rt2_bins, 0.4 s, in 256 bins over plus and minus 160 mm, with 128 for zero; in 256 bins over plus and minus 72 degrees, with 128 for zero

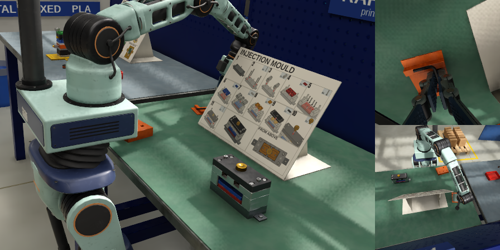R 581 221 28, -34 9 -94, -23 -97 -1, 5. Base. Camera -324 -923 548, 53 76 -39, 84 -54 8

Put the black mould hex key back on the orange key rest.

0 128 128 130 128 128 128 255 128 128 128
